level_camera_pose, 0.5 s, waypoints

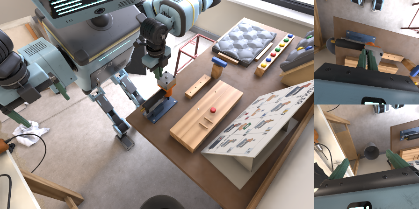R -342 405 289, 0 100 0, 70 0 72, 110. L -41 572 554, 0 100 1, 70 0 72, 7. Base. Camera 768, -7 82 57, 100 8 0
R414601322500600500570500572110 L490643389500600501570500572007 B500500500

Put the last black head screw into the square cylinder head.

L490645389500600500570500572000
